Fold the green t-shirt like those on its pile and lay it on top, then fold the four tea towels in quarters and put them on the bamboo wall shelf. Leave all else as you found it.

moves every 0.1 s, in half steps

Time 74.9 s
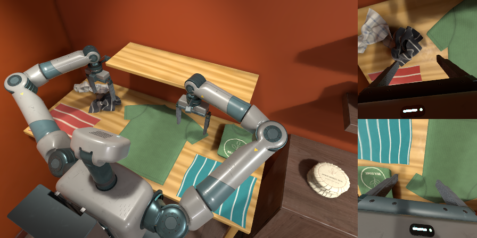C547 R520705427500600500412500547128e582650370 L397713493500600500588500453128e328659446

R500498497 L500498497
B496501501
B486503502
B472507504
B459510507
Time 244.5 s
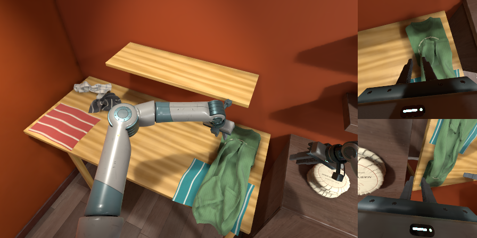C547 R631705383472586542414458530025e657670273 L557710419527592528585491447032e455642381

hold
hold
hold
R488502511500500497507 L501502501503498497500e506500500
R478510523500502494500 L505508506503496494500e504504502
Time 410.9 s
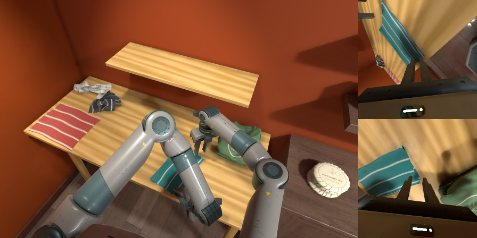C547 R532734411493600499592507538035e577661338 L503737359459571557519568430016e486636369

R499496496501494504500 L518466472
R499498496501494504500 L515472478
hold
L502492493
hold
hold
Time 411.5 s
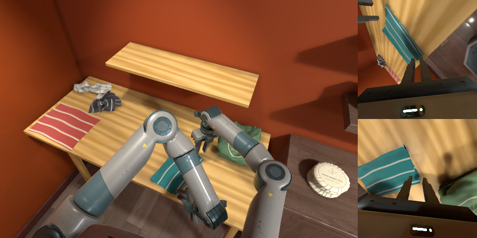C547 R532734411491600499591509541035e579662337 L505733356459571557519568430016e488633366

hold
R496498498503500500500 L493494510496502496519
R494498500506500500500 L485488525490506493500
R493498501510498502500 L476482545482510487500
R491498503514496503500 L471478557474514481500
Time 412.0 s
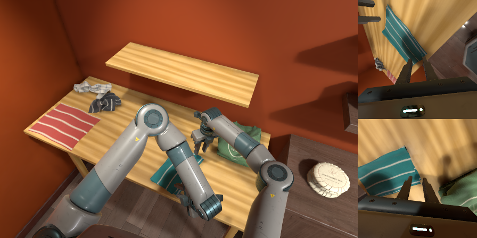C547 R532734411490599503590508542035e580662336 L503731361465577554520562424035e480631371

R493498501515496505500 L470478567471516478500
R493498501517496503500 L473480570470516476500
R493496501517496503500 L478482573470516476500
R494496503515496505500 L482484574470516476500
R496496501515496505500 L489488576469516479500
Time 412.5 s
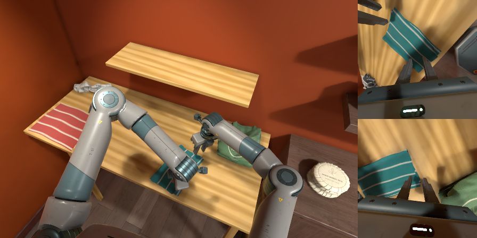C547 R531734412488598513589505545035e587662332 L498727375483591539519542411035e445628387

R497498500513498505500 L495492579471518478500
R497498497511498503500 L503496582471520478500e369540527
R499498499508498503500 L507500587471520478500
L514502594474522478500
L518508601475522479500
